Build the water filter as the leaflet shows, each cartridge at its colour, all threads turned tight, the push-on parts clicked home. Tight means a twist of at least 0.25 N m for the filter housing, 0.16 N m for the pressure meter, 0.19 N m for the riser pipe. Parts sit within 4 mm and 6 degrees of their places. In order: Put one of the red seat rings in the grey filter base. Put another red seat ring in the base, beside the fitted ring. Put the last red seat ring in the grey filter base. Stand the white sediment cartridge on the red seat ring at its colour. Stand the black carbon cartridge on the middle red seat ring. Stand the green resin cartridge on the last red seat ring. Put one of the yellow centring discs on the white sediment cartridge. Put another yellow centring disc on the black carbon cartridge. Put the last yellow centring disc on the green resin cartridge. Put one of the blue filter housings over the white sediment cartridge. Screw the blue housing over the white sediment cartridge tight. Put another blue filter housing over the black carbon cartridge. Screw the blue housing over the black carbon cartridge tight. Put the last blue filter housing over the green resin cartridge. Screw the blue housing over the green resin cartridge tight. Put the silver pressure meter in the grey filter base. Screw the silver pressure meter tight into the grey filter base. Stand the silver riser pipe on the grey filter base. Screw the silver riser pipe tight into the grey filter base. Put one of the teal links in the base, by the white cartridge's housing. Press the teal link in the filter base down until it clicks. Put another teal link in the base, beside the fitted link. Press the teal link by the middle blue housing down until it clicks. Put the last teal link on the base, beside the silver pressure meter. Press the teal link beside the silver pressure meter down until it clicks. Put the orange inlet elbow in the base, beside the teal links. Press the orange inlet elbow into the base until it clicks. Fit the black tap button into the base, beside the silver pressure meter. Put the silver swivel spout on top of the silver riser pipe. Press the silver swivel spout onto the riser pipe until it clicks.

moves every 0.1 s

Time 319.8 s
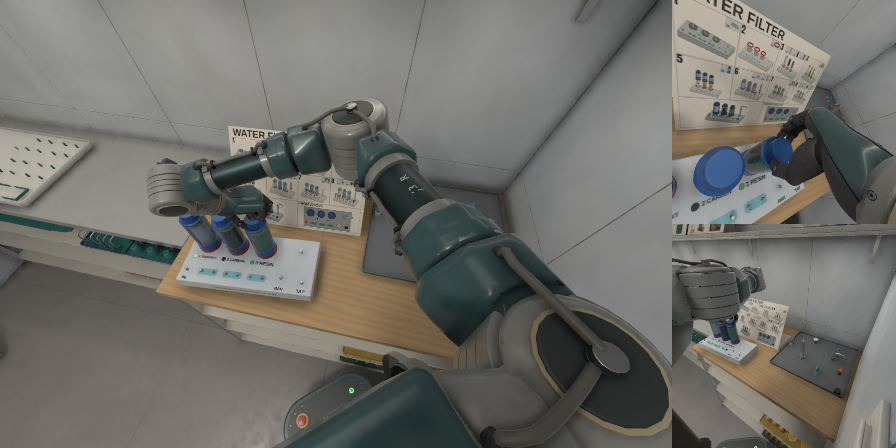C556 R446632343500600500574500567034t516522624i524571625m506571625r489543556l478542551e507564333 E473556

R499499499t500501500i500499500m500499500
Rt500499500i500501500m500501500
Rt500499500m500502500
R499500498500493500500t500498500i500502500m500502500
R499500499500474500500t500498500i500503500m500503500
R500499499500458500500t500494500i500507500m500506500r500499502l501499502e524484509
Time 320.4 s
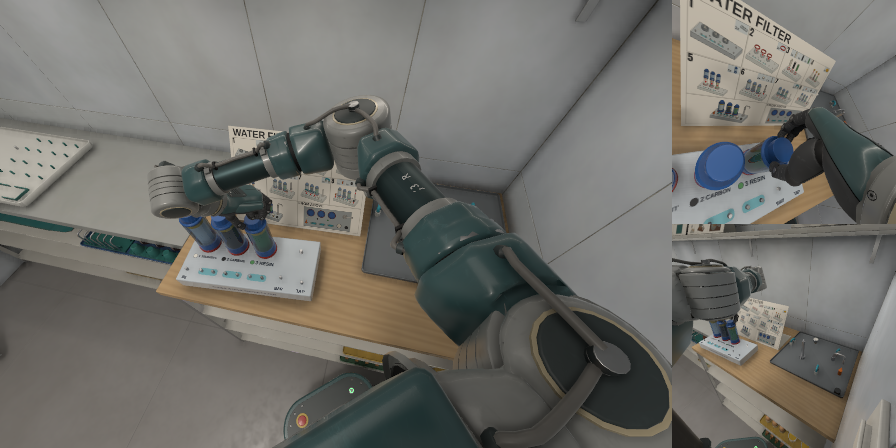C556 R446632344500600500564500577040t516519624i524573625m506574625r489543556l478542551e509563334 E473556

R501499499500450500500m500506500r500499504l500499503
R500499498500449500500m500504500r501498507l501498506e535482509
R500500498500448500500m500501500l500499503
R499499498500448500500r500500504l501498503e542484506
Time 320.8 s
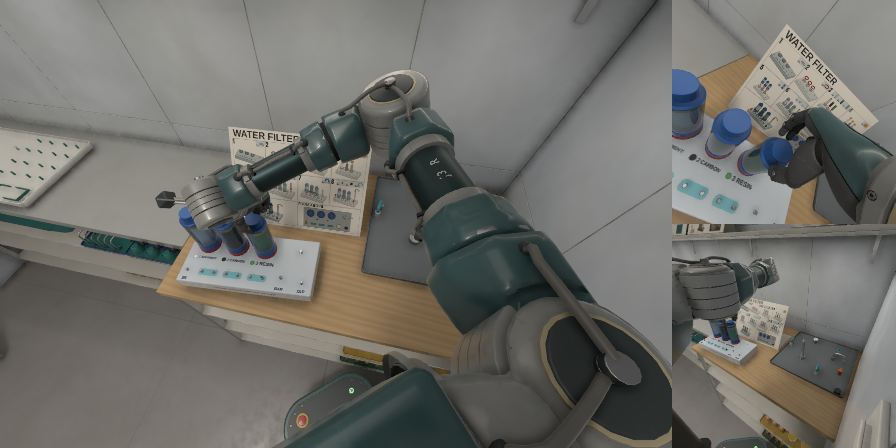C556 R446633344501600500499500600050t516515624i524579625m506580625r490541562l478540556e523556338 E473556

R499499498500448500500r500500502l501499503
R499499498500449501500t499500500r500500502e541487502
R500499498500449501500r500500502l500500502
R500499498500451500500r500500502
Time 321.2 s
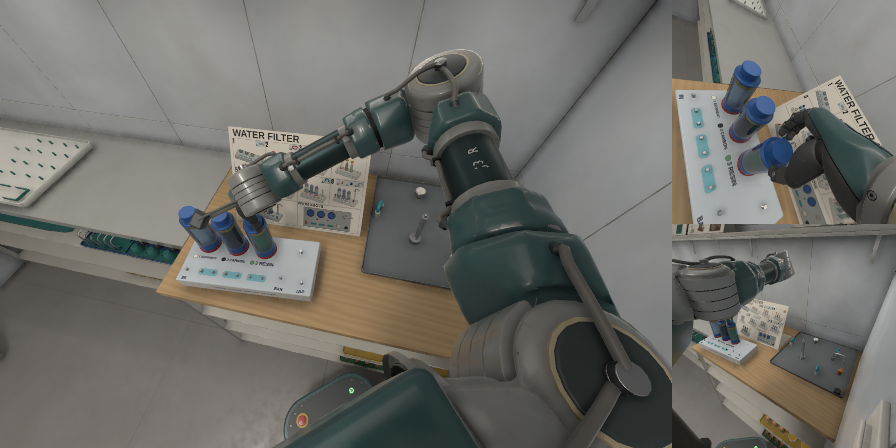C556 R446632343501600500434500575050t515514624i524579625m506580625r490541565l479539559e538551338 E473556

R500500498500455500500e515479498
R499500498499459501500
R499499499499471501500
R498497500500486501500
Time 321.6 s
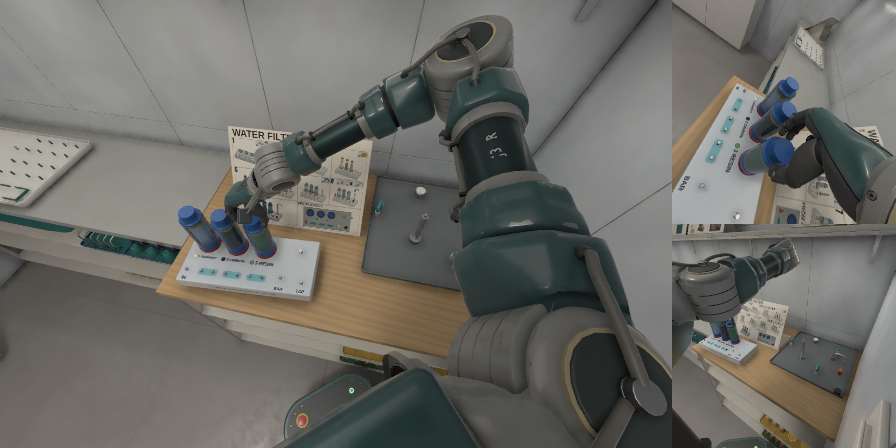C556 R446632343500600500404500528050t515514624i524579625m506580625r490541566l479539559e541541338 E473556

hold
R500500499
hold
Rt500503500i500497500m500497500
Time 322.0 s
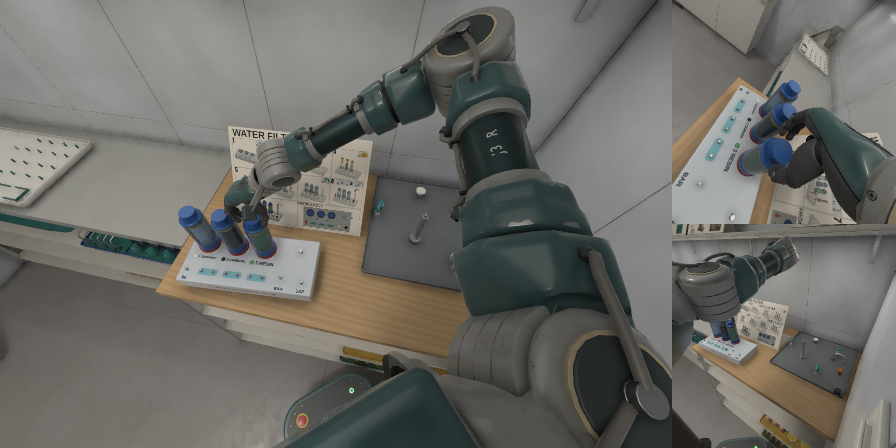C556 R446632343500600500403500525050t515514624i524579625m506580625r490541566l479539559e540540338 E473556

Rt500509500i500491500m500491500
R499500497t500512500i500488500m500488500e502504500
Rt500511500i500489500m500489500e503507501
R500499498500501500500t501501500i500502500m500501500
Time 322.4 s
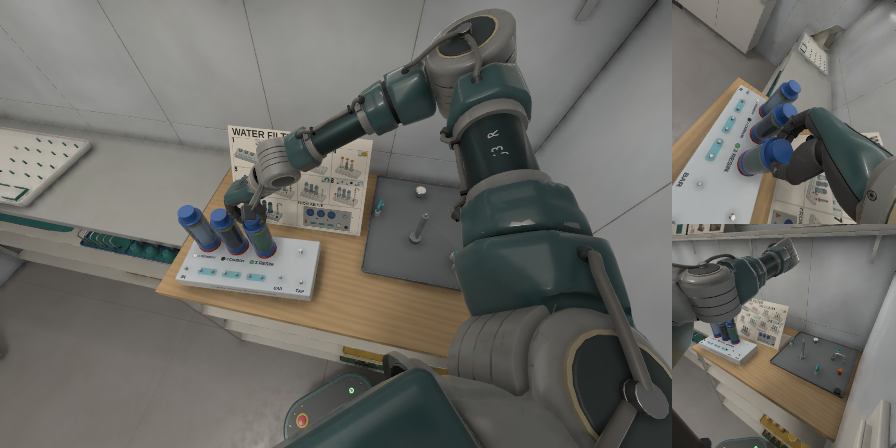C556 R446631343500600500403500526035t514520625i524570625m506571626r490541566l479539559e541541338 E473556

Rt502508498i499501499m500499498r500500498l500500498
R500501498500504500500t502515496i499497498m500496497r500500497l501500497
R499500498500516500500m500494497
R499500499500529500500t502516497i499492499m500490498r500500497l501501497e502518501
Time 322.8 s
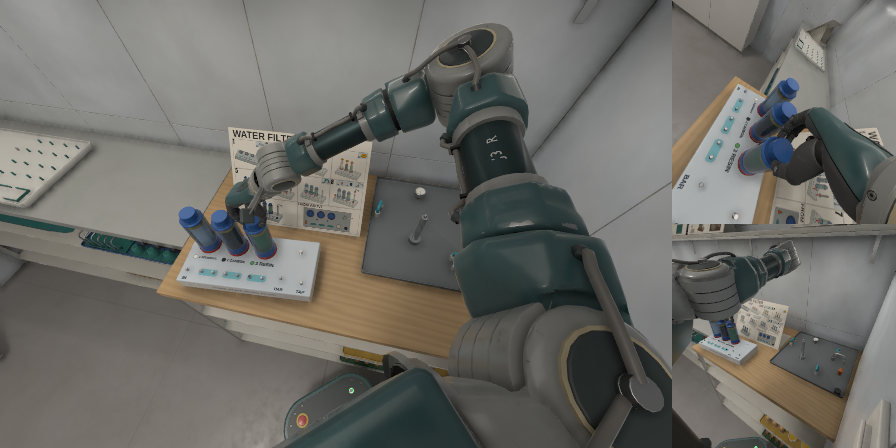C556 R446633343500600500404500530034t515523624i523571625m506572625r490541564l479539557e542545338 E473556

R498499500500539500500r500500497
R498499500501545500500l500500498
R499500500501548500500t502516496r500500497l500500498e474517502
R499500500501549500500m499492497l500500498
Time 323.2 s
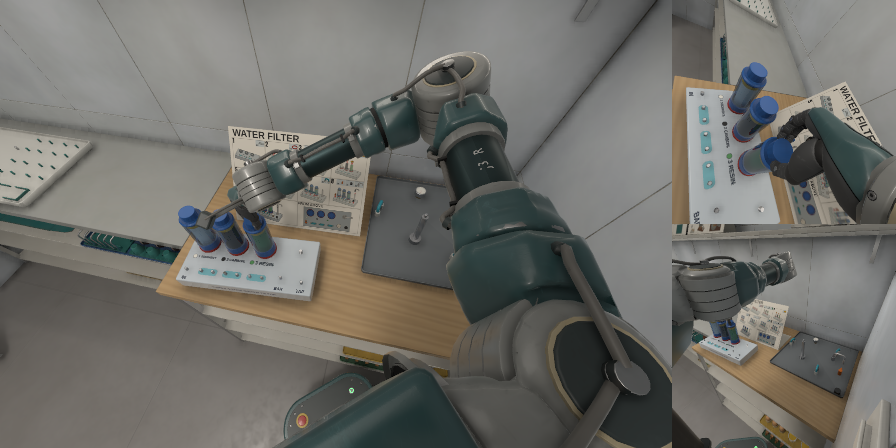C556 R446632343500600500440500580033t515522624i523570625m507571625r490541560l479540554e537552339 E473556

R500500500500548500500
R500500500500549500500r500501497l500501498e461513497
R500500499500549500500
R500500499500549499500
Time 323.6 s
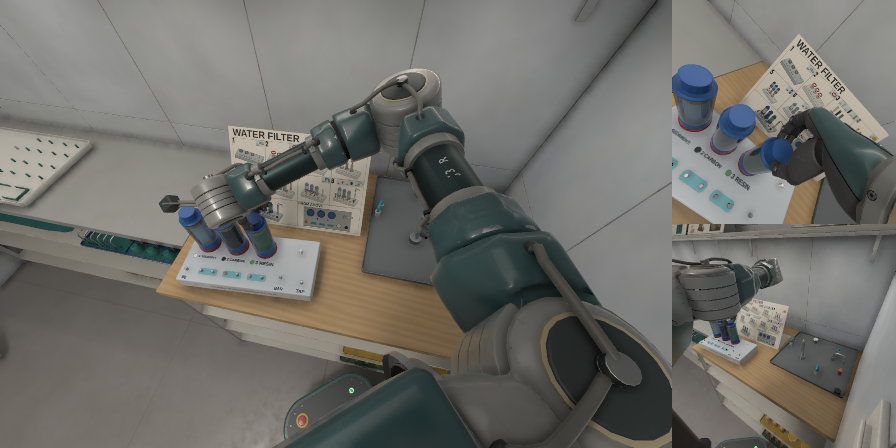C555 R446632344499600500504500600033t515522624i523569625m506571625r490541557l479541552e523558338 E473556

R500500498500537499500t501515497i500495499m500493498r499501499l500501499e472511494
Rt501517496i500494498
Rt501511498i500496499m500494499r499501499
R501499498500500500500m500494498r500501499
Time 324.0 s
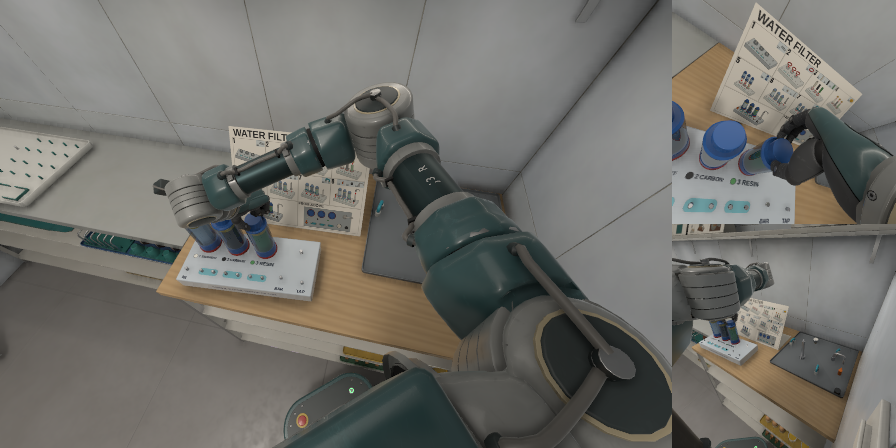C556 R446632343500600500535500594033t515522624i524570625m506571625r490542556l478542551e516560336 E473556

hold
Rt500513497i499495499m500493498r500501500
Rt500510498i499496499m500495498
Rt500503500i500499500m500499500
R500500499t500499500i500501500m500501500r500499500
Rt500498500i500501500m500501500
R500500499500496500500t500498500i500502500m500502500
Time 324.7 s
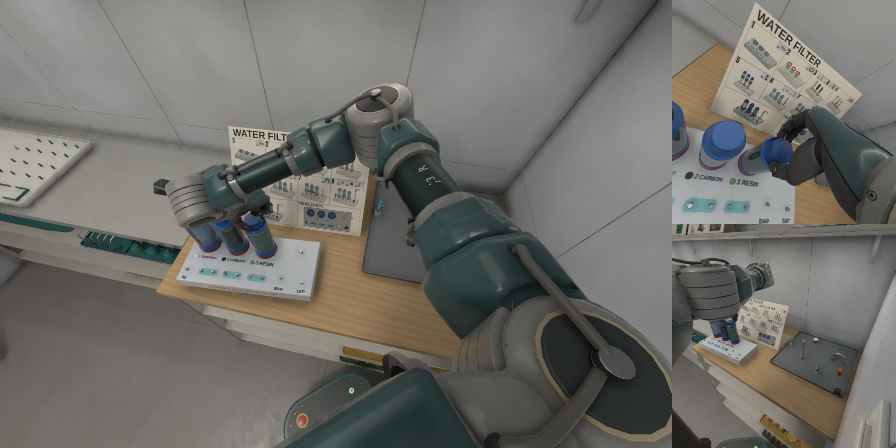C556 R446632344500600500535500594037t515520624i524571625m507573625r490542556l478542551e516560336 E473556

R499500498500481500500t500498500i500503500m500503500
R499499498500464500500t500495500i500506500m500506500r500500502l500499501
R500499498501455500500t500495500i500506500r500500504l500499503e534486506
R500499498501453500500i500505500m500504500r500499503l501498504
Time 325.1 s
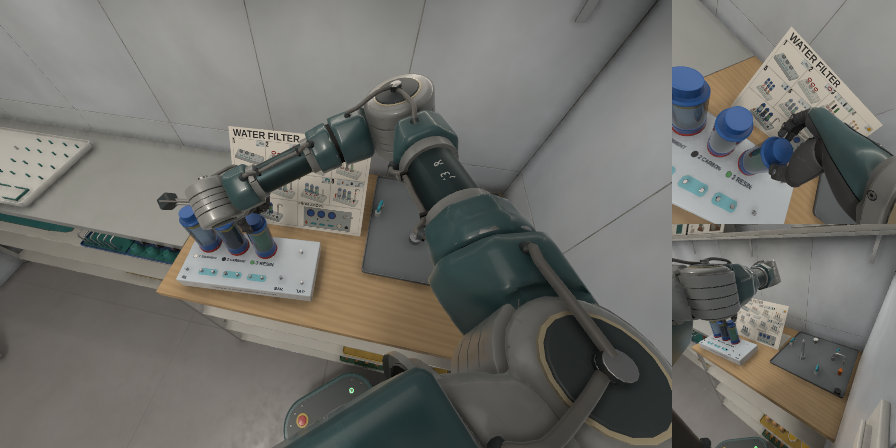C556 R446632343500600500496500600047t515516624i524577625m507578625r490542558l478541552e524557338 E473556

R499499498500452500500r500498506l500500504e538485503
R499499498500452500500r500499505l500499503
R499499498500452500500r500499504
R499499498500457501500r500500502l500500502
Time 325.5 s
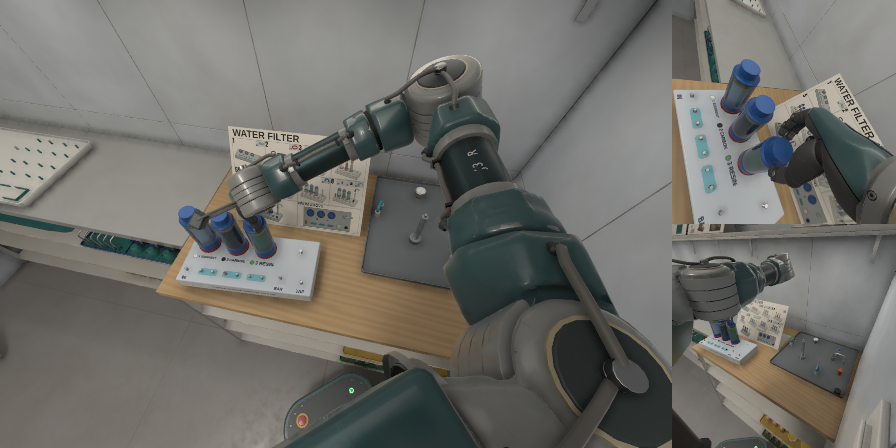C556 R446633343501600500436501576050t515514624i524579625m507580625r490540564l478539556e538552338 E473556

R499498499500473501500r500500502l501500502
R499498499500489501500e505494500
Rl501500502
hold
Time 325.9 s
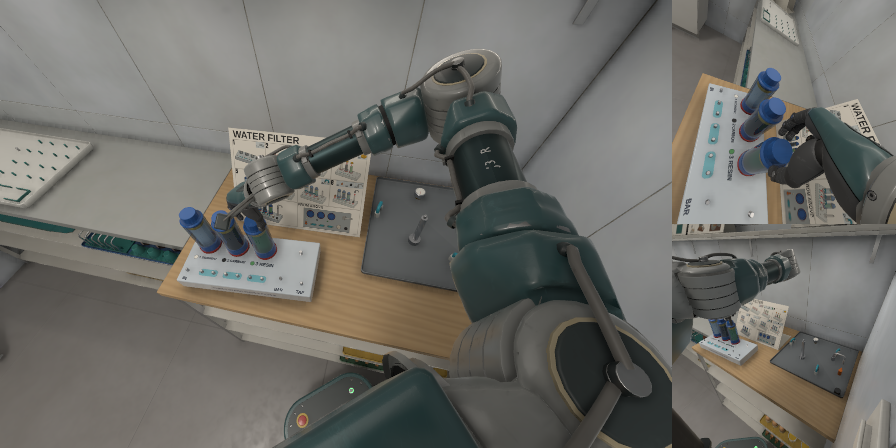C556 R445634343500600500419500559050t515514624i524579625m507580625r490540566l479539558e542551338 E473556

Rl500500501
hold
hold
R500499499
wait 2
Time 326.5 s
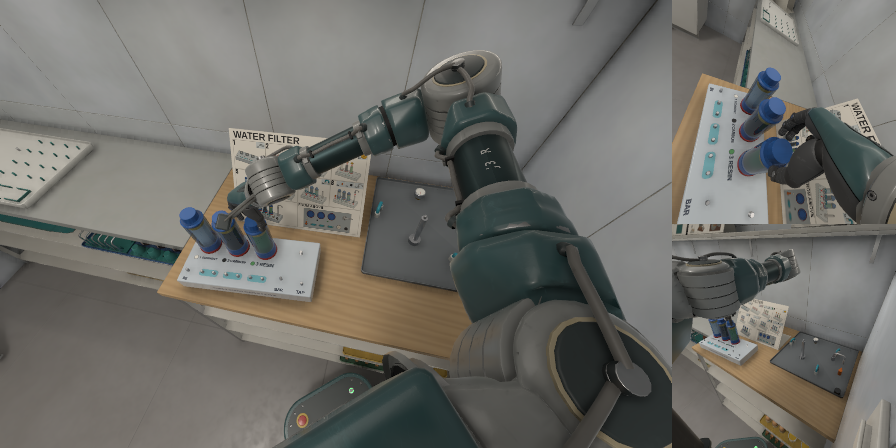C556 R446634343500600500419500559050t515514624i524579625m507580625r490540566l479539559e542551338 E473556

Rt500501500m500499500
R500500498t500506500i500494500m500494500
Rt500512500i500488500m500488500
Rt500512500i500488500m500488500
Rt500503500i499499500m500498500
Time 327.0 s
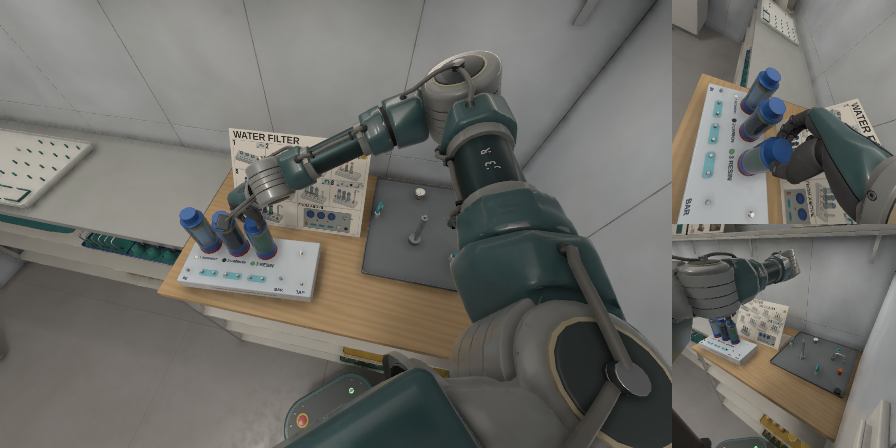C556 R446634343500600500419500559035t515521625i524570626m507571626r490540566l479539559e542551338 E473556

Rt501514496i499496498m499494497r500500498l500500499
Rt502527492i498490497m499488495r500500497l500500497
Rt503533488i498485496m499485494l501500497
R499499499500503500500t503531489r500500497
R499499500500512500500t503533489i498484496m500482494r500500497l501501498
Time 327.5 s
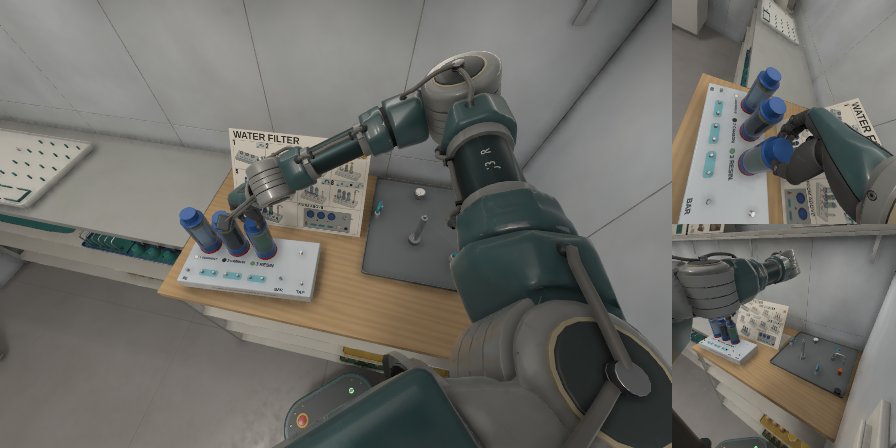C556 R446634343500600499420500560032t515524624i523570625m506571625r490540563l479539556e542552338 E473556

R499499500500523500500l500500498
R499499500501530500500r500500497l500500498e485510501
R500500500501531500500t503533488l500500498
R500500499500527500500r500501497l500501498
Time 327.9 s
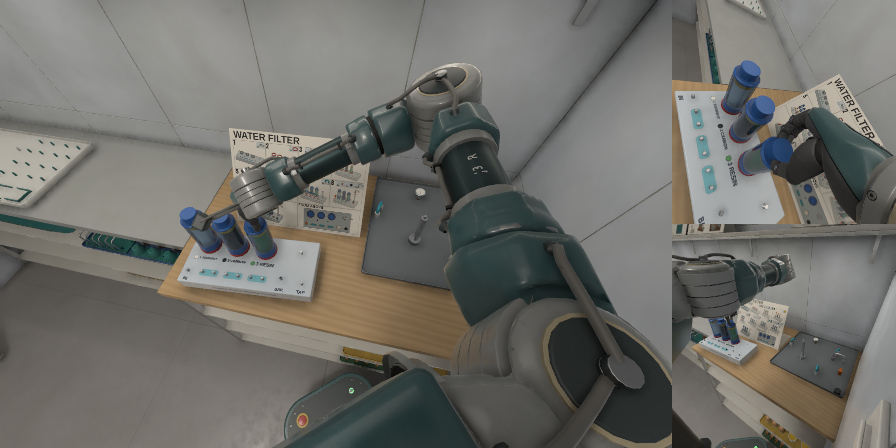C555 R446634343499600500446500584032t515523624i523569625m506571625r490540559l479540554e537556339 E473556

R500500499500523500500e482504500
R500500500500521499500
R500500499500521499500r500501499l500501498
R500500499500521499500
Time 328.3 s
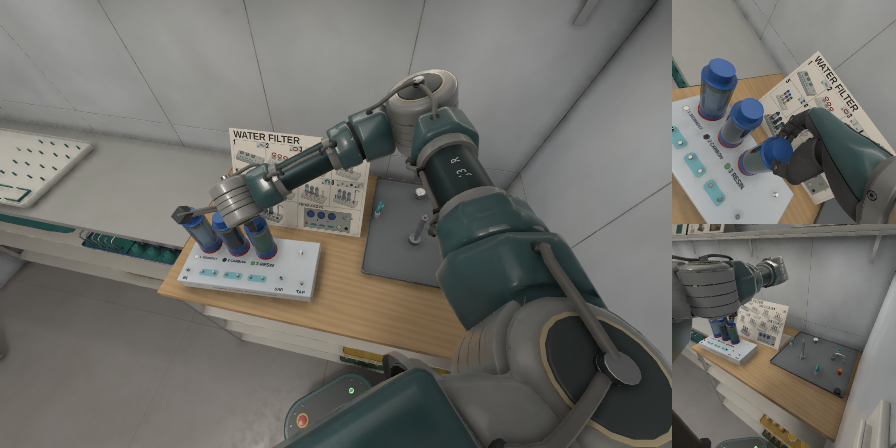C555 R446634343500600499474500597032t515523624i523569625m506571625r490541557l478541552e530558338 E473556

R500500499500521500500
R500500499500521500500r499501499
R501500499501521500500
R501500499500521499500e482505497
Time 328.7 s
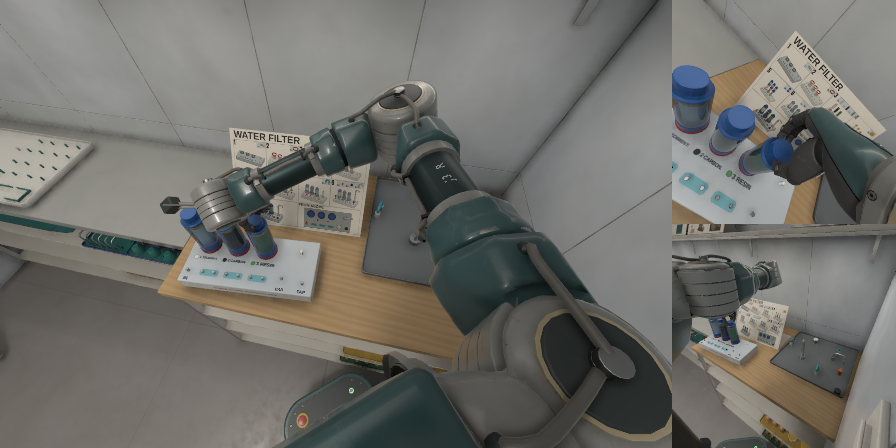C555 R446634343499600500499500600032t513523624i524569625m507571625r490542556l478542551e524561337 E473556

R501500499500521499500
R502500499500522500500t508533488i498486496m498482493
R502500499500521500500
R503500499500514499500t513533488
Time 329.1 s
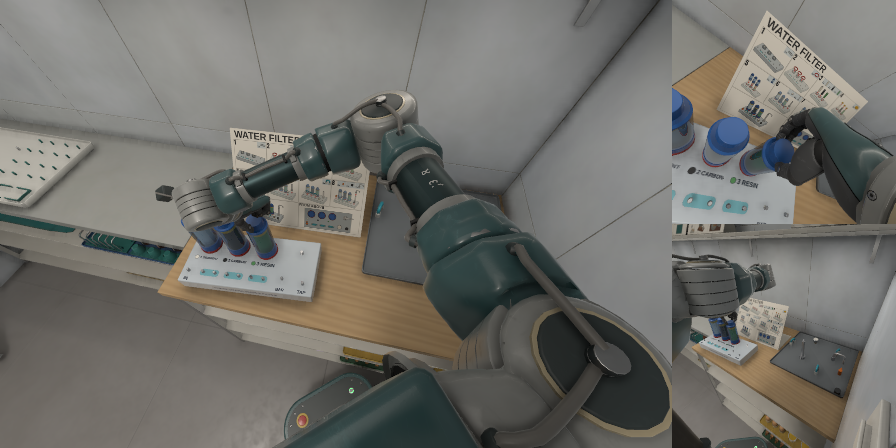C556 R446634343499600500530500595031t507524624i525567625m507572626r490542556l478542551e518564336 E473556

R501499498500499500500
R501499498t517533489i497488497
hold
hold
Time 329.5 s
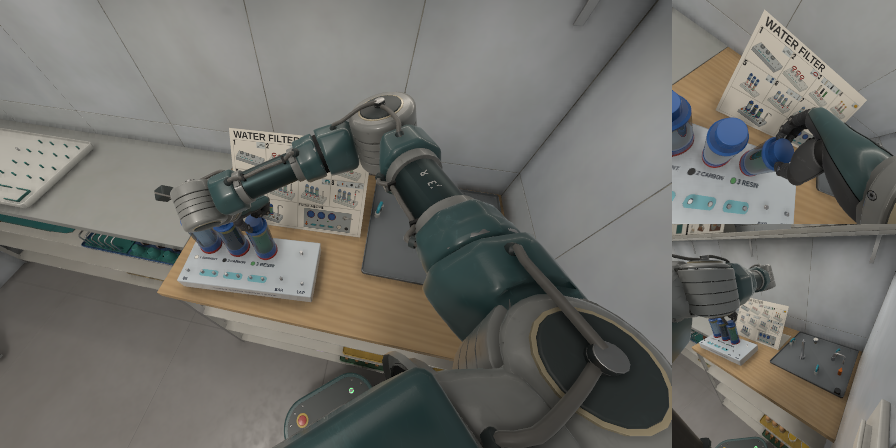C556 R446634343499600501529500596031t509524624i525568625m506572626r490542556l478542551e518564336 E473556

Rt516533488i497487496
Rt514528491i497489497m499484494
Rt506512498i499495499m500493498
Rt500499500i500501500m500501500
Rt500499500m500501500
Rt500499500i500502500m500502500
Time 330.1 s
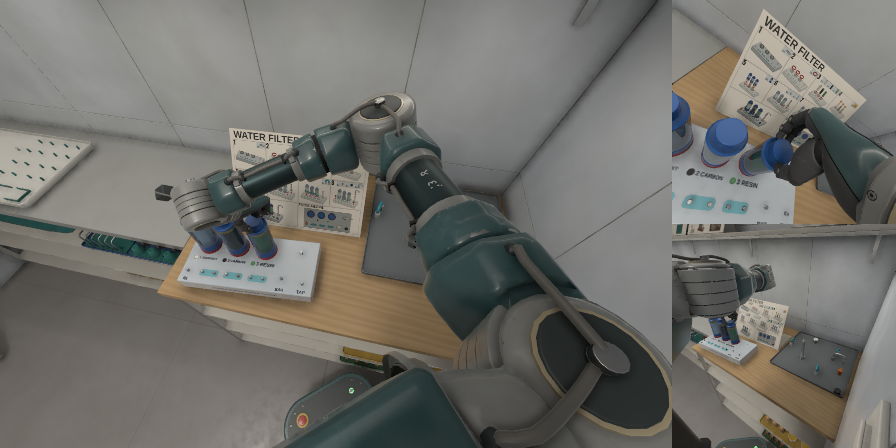C556 R446634343499600500529500596035t508521624i526569625m506573626r490542556l478542551e518564336 E473556

R500495499500500500500t501499500i500502500m500502500
R499489499t501496500i499504500m500504500
R499483499500501500500t504490500i499510500m500509500r500498503l500499501
R500481498500502500500t505491500i499509500m500507500r500498506l500498505
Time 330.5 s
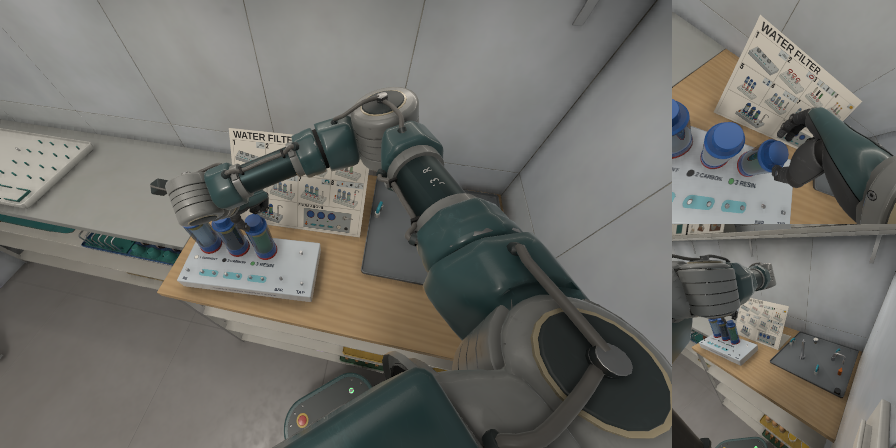C556 R446630344499600500530500595044t510517624i525574625m506578626r490542557l478541551e518562336 E473556

R508484501500504500500t504495500i499506500m500503499r500498505l500499504
R518488506500506500500t503500500l501499506e514493503
R533495513500510500500m500499500r500500502e524495504
R543500518500514500500r500500502l501499504e533497504
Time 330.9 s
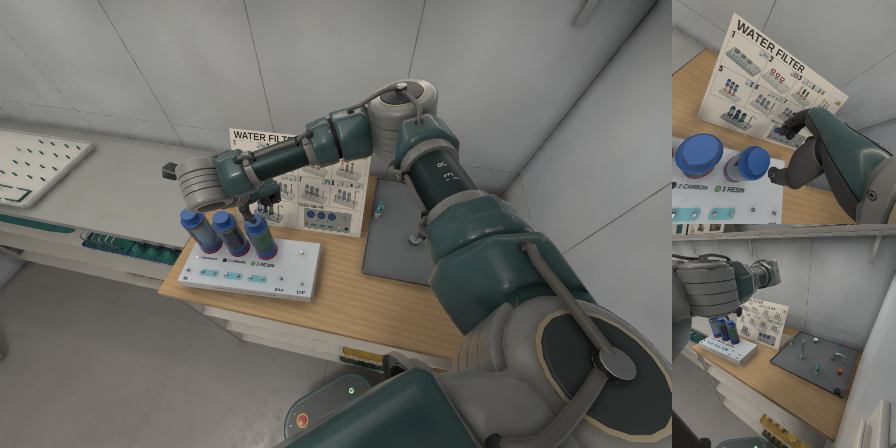C555 R452626347499600501538500593053t515512624i524580625m506581625r490540562l478539557e524559338 E473556

R551505521500517500500t500501500r500500502l500500502e537503502
R553506521500519499500r500500502e539502501
R553508521500520499500r500500502e537504499
R553509522500521499500e537505497
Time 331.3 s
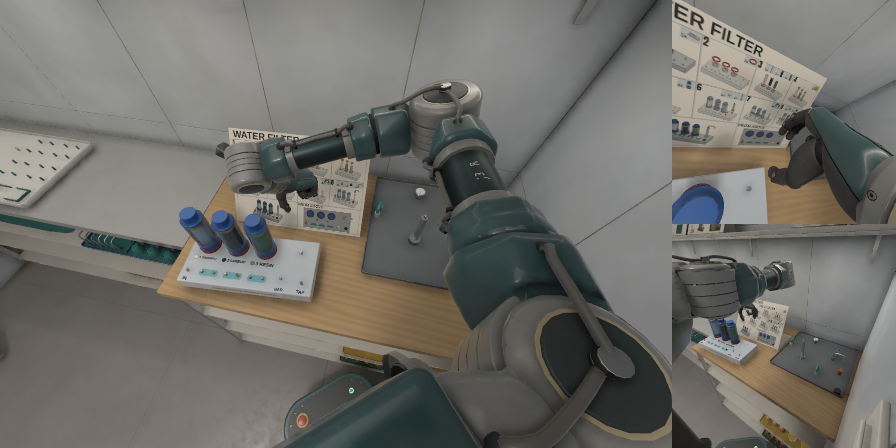C556 R475628357499600501563500578052t515513624i524580625m506581626r490540565l478539559e538560338 E473556

R553509522500520500500e535502496
R554510522500519499500
R553509522500516499500
R552508523500513500500
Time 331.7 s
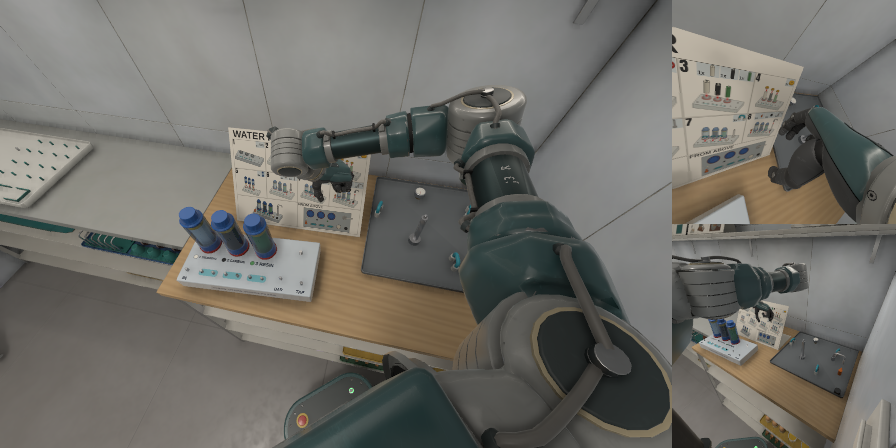C556 R497632367500600500580500560052t515513624i524580625m506581626r490540566l478539559e553561336 E473556

R552509523500508500500
R551508523e533497489
R547507521e530494489
R542506519
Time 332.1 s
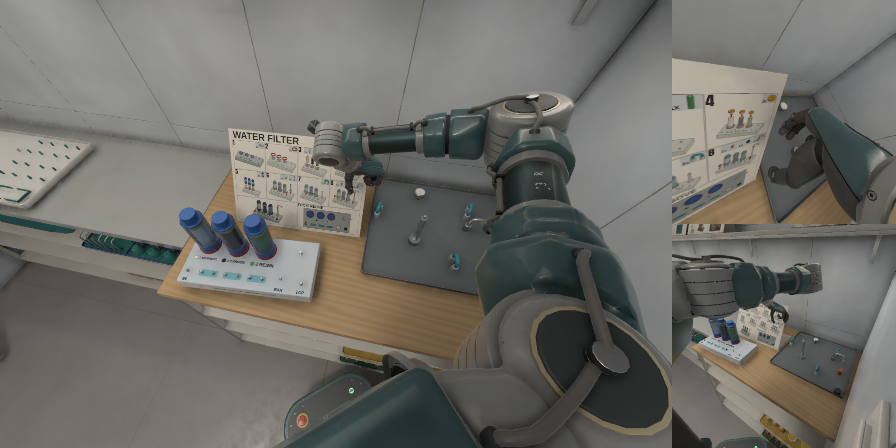C556 R516636377500600500583500556052t515513624i524580625m506581626r490540566l478539559e566560332 E473556

R542507520
R547508522
R551509525
R552509525e519499489
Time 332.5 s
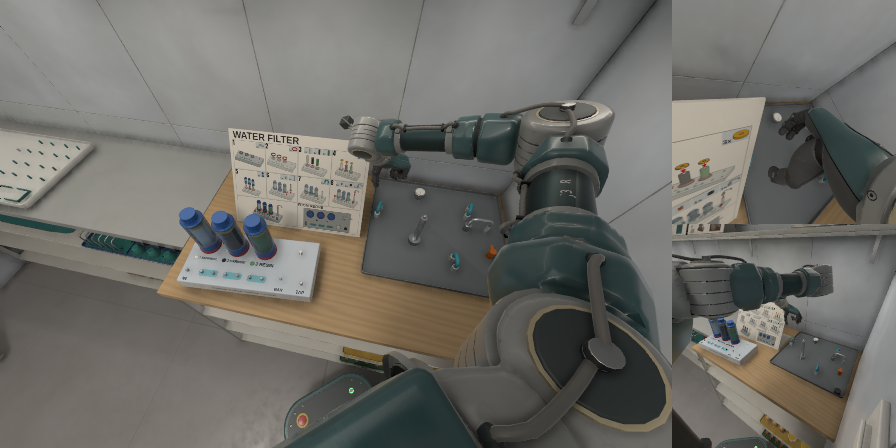C556 R533639385500600500583500556052t515513624i524580625m506581626r490540566l478539559e576560327 E473556

R551509525e515498491
R550510525
R550514525
R549518524
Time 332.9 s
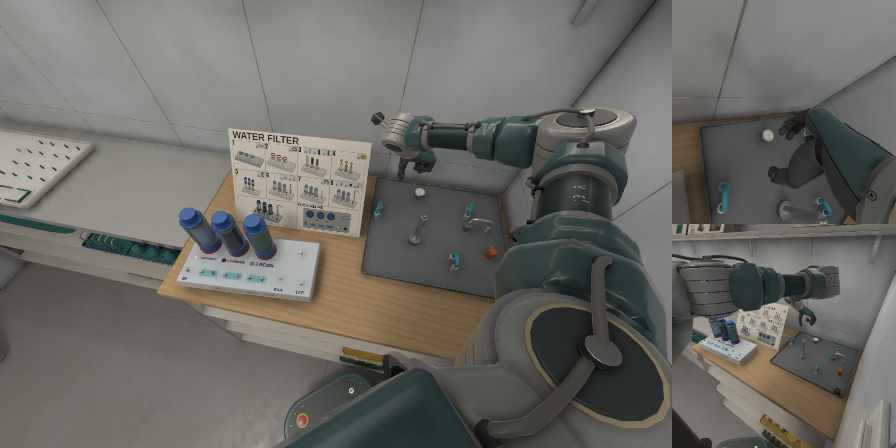C556 R555645398500600500583501556052t515513624i524580625m506581626r490540566l478539559e581561323 E473556

R545525522
R540531520
R527538514
R515543507e478523510
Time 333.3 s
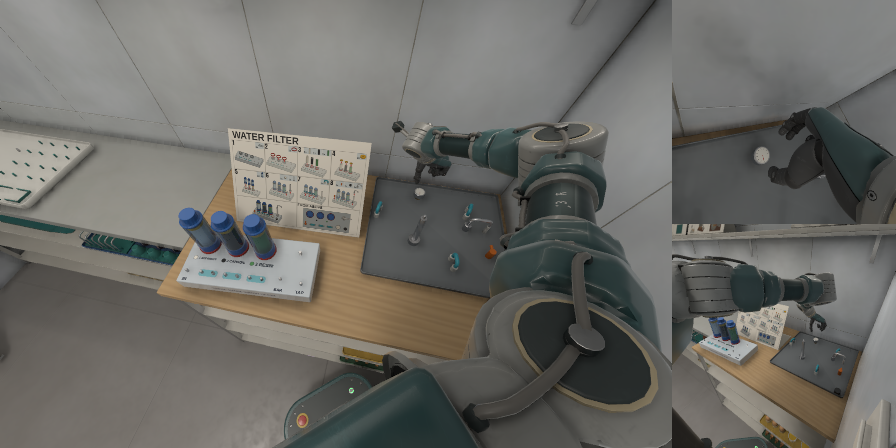C556 R569657405499600500583501556052t515513624i524580625m506581626r490540566l478539559e579567324 E473556

R504539501
R500530499501500499500
R499516498
R499506498
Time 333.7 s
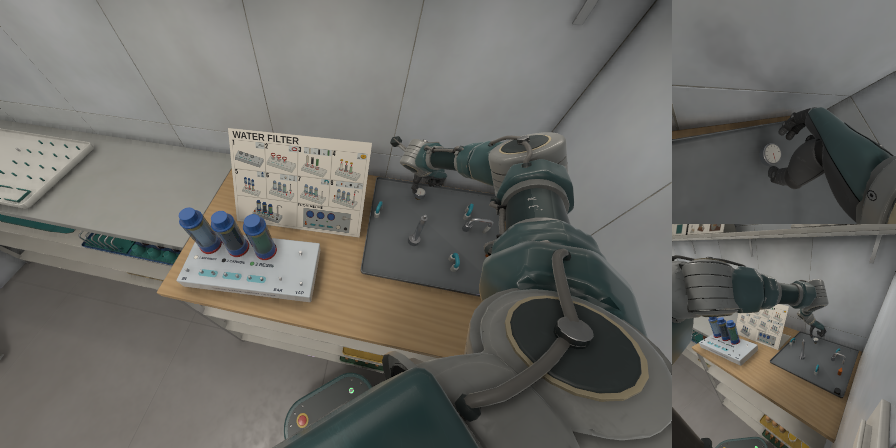C556 R570670406500600500583500556052t515513624i524580625m506581626r490540566l478539559e573573326 E473556

R499500498
R499499498500500500500
hold
R499499498
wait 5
R498498498
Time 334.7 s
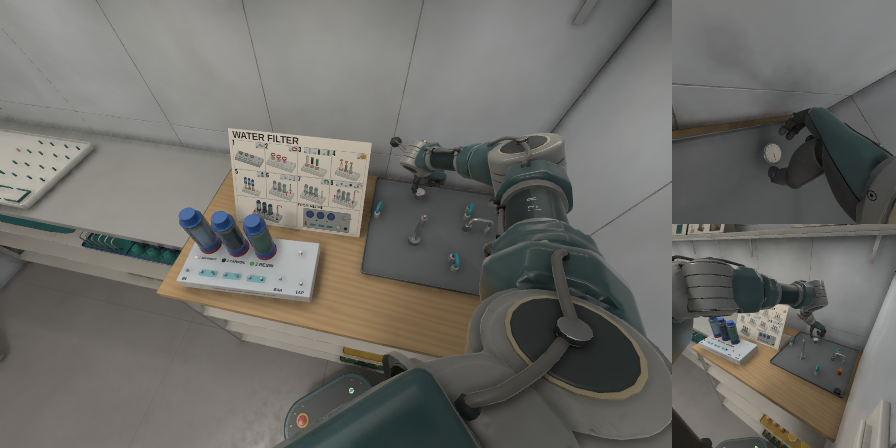C556 R570670406500600500583500556052t515513624i524580625m506581626r490540566l478539559e572573326 E473556

hold
hold
hold
R498503499t500501500i500499500m500499500e499508500
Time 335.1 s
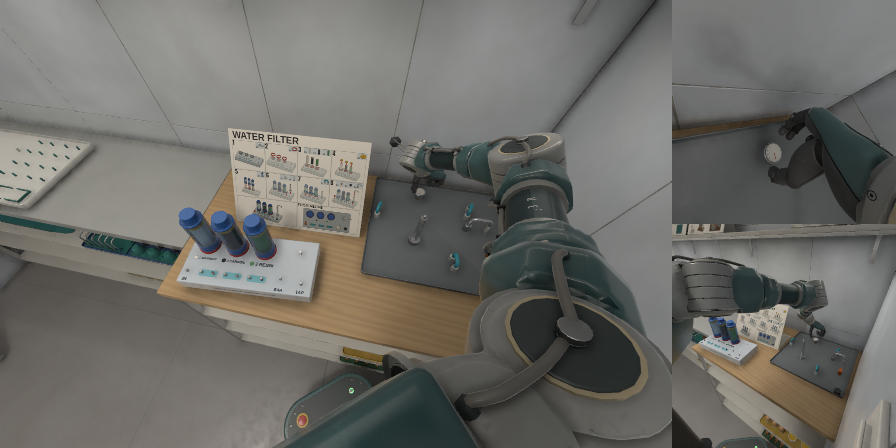C556 R570670406500600500583500556052t515513624i524580625m506581626r490540566l478539559e573573326 E473556

R497508499
R497512499500499500500
R499511499
R499512498
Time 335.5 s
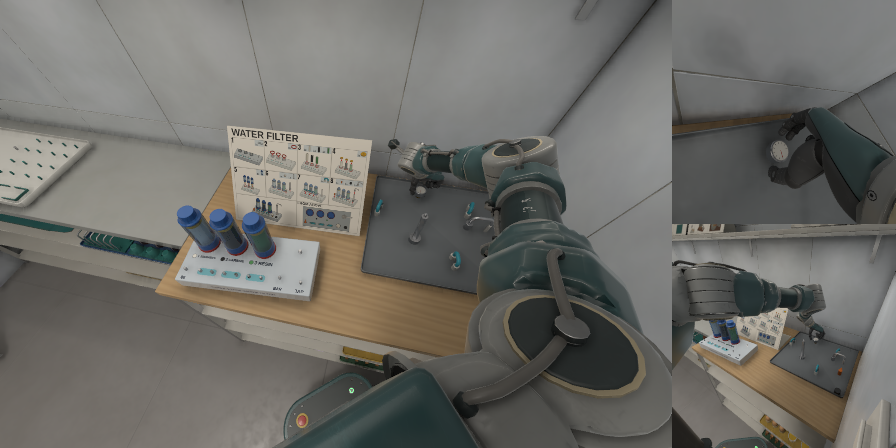C556 R569672406500600500582500557051t515514624i524579625m506580626r490540566l478539559e571575326 E473556

R500510498
R500506498
hold
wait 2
Rt500505500i500494500m500494500
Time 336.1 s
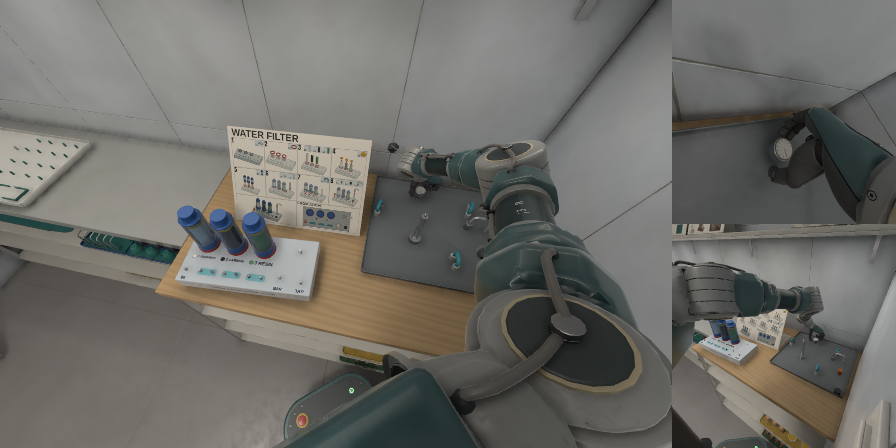C556 R569675406500600500582500557051t515514624i524579625m506580626r490540566l478539559e569577326 E473556

Rt500511500i500489500m500488500
Rt500512500i500488500m500487500
Rt500511500i500494500m500498500
Rt500499500i500497500m500499499
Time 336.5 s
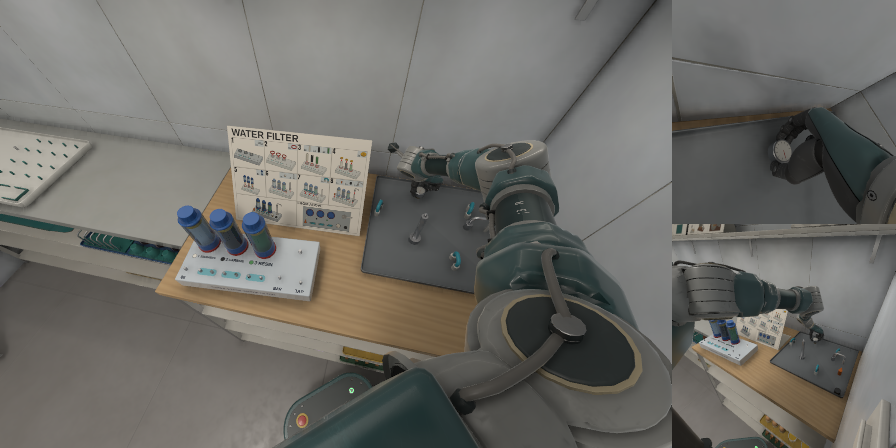C556 R569675406500600500582500557033t515522625i524569626m506571626r490540566l478539559e569577326 E473556

Rt501505499i499497499m500495498
Rt501511497i499494498m500490497r500500497l501500497
R499498498m500492498
R499490498t501513497i499494499m499492498r500500497
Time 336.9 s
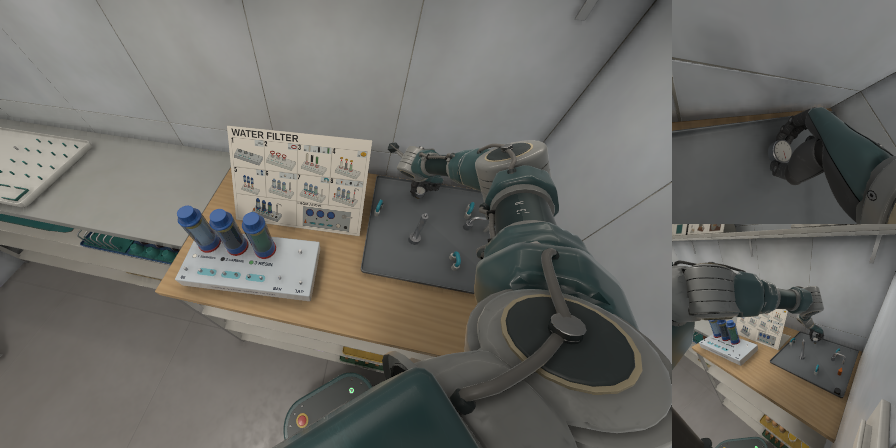C556 R569675406500600500582500557031t515522624i524568625m507569625r490540563l479539557e569577326 E473556

R498479497500498500500i499495499r500500497l501501498
R494467493500494500500l501501498
R488461485500489500500t501513498i499494499r500500497l500500498
R478465475500485500500t501515496i499493498m500491497r500501497l500500498e532473485
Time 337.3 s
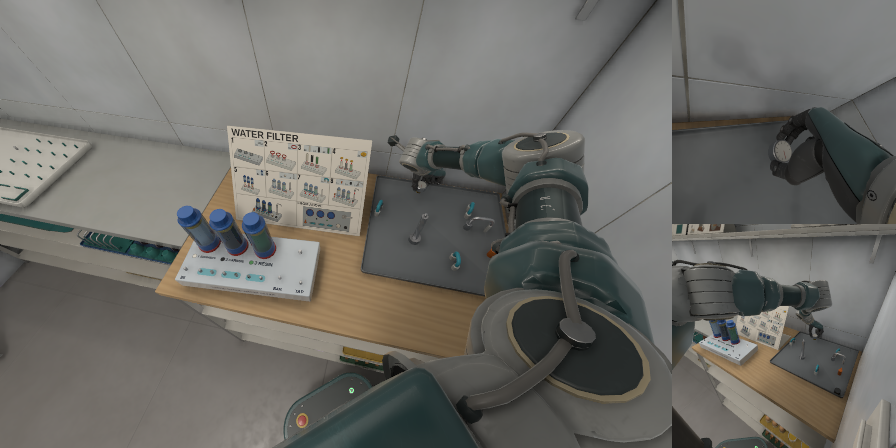C556 R568666404500600500579500561031t515522624i524568625m506569626r490540561l479540555e578569323 E473556

R470474466500483500500t501517496i499492498l500500498e527478486
R467486464499482501500t501518496m500490497r500501498l500501498
R468493465499482500500r500501498l500501498
R466498463499480500500t500518496
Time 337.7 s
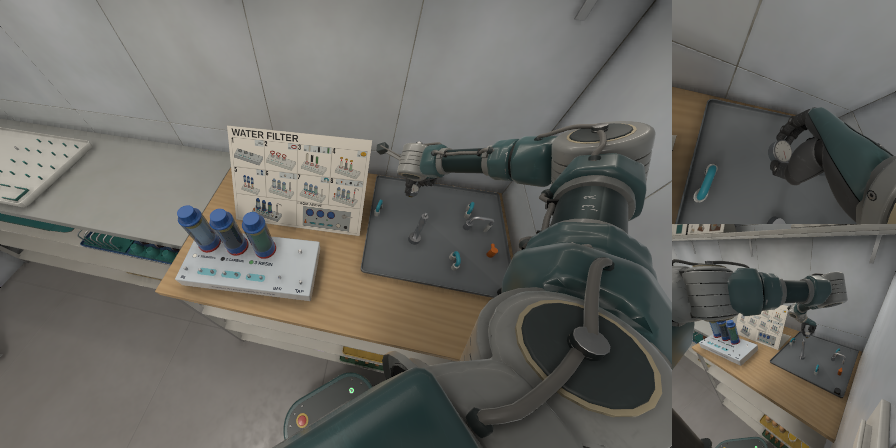C556 R557657393500600500563500578031t515523624i524567625m506569626r490541558l478541553e588563318 E473556

R461500459500477500500
R458500458500474501500r500501499l500501499
R458500458500473500500
R458500460499473500500e503499497
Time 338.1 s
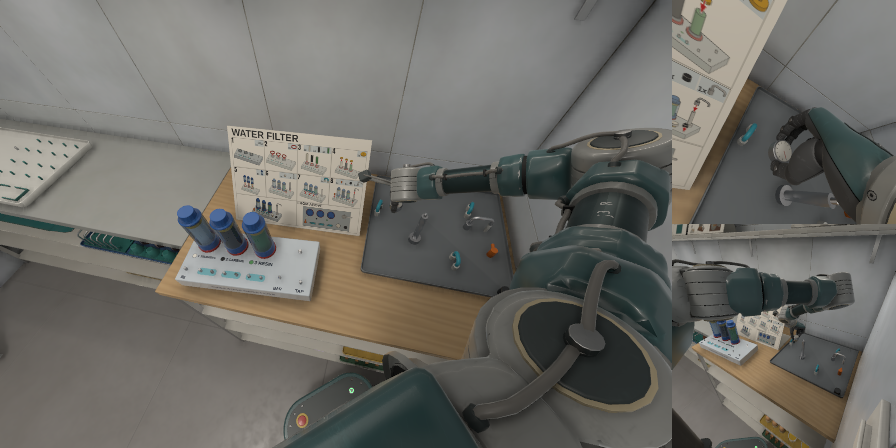C556 R540657375500600500530499595031t515523624i524567625m506569626r490542556l478542551e592562314 E473556

R457500462499473500500e502497499
R457499464500474501500
R457500464500474500500
R456500465500473500500
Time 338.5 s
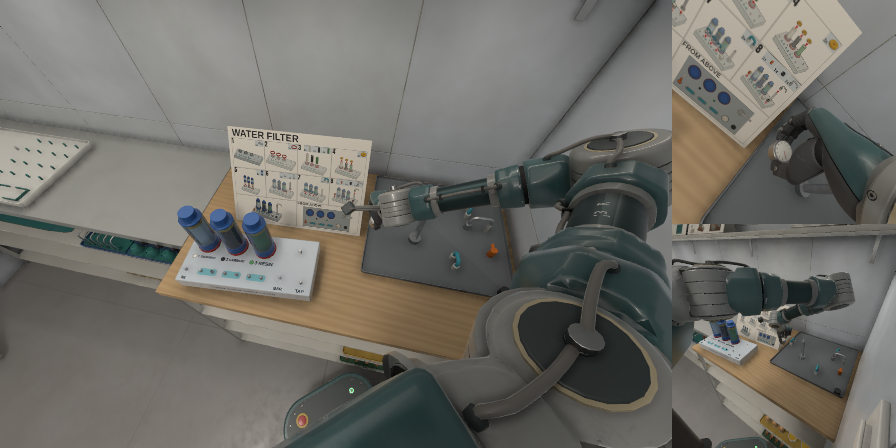C556 R523657360500600500494500600031t515523624i524567625m506569626r490542556l478542551e592563315 E473556

R455499466499473500500
R453499466499473500500e488502511
R452499467500473500500e483503514
R450499468500474501500e479505516
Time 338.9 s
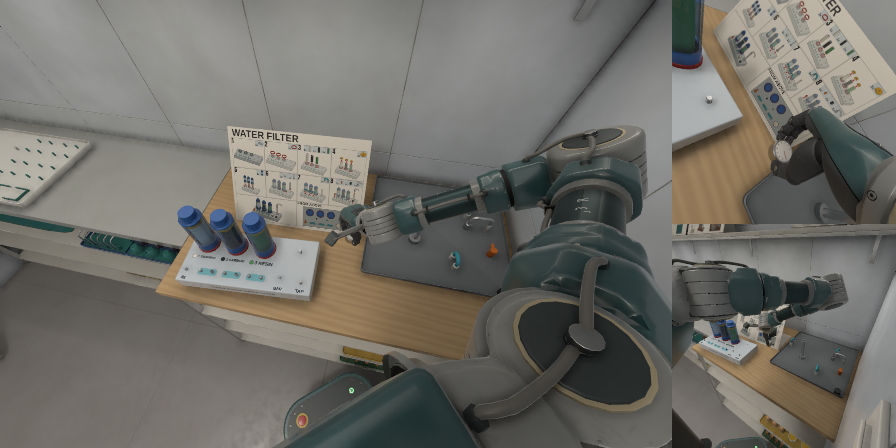C555 R505657347501600500457500590031t515523624i524567625m506569626r490542556l478542551e587565319 E473556

R449500468500475501500e475507517
R448499469500476500500e470507519
R448499470500477500500e466505520
R447499471500479500500
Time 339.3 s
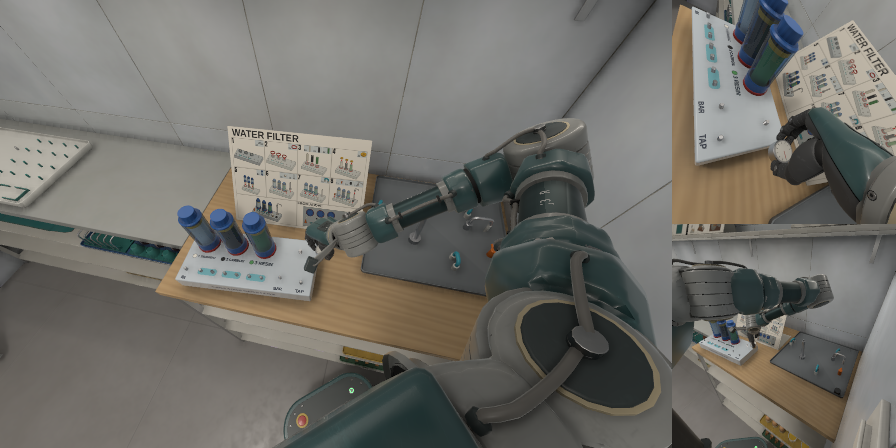C556 R485657334500600500430500571031t515523624i524567625m506569626r490542556l478542551e574568327 E473556

R447499472500481500500
R450500474500485500500
R456501477500489500500e460506513
R469502483500494501500
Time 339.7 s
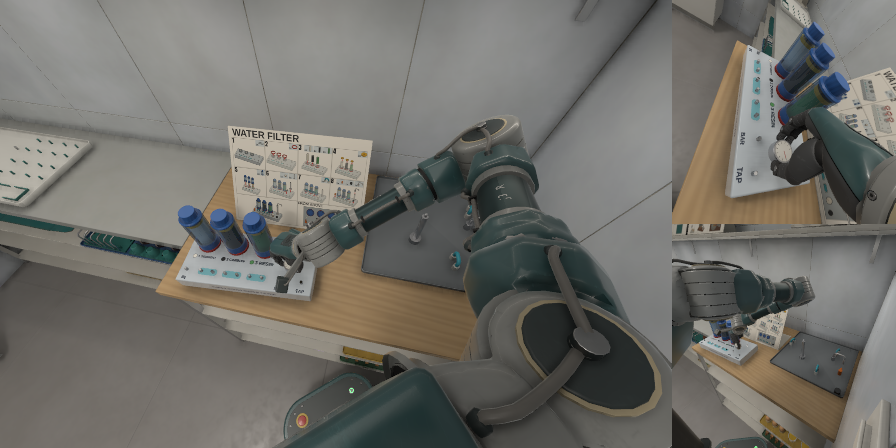C556 R468657325501600500416500555031t515523624i524567625m506569626r490542556l478542551e557571333 E473556

R482502490
R493502495
hold
hold
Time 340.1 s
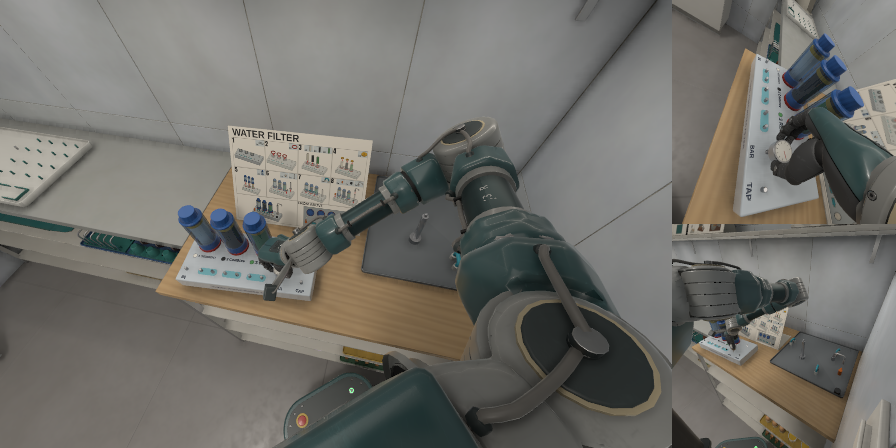C556 R461658321500600500415500552031t515523624i524567625m506569626r490542556l478542551e553573334 E473556

hold
hold
hold
R500500499
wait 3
Re504504498
Re510514493
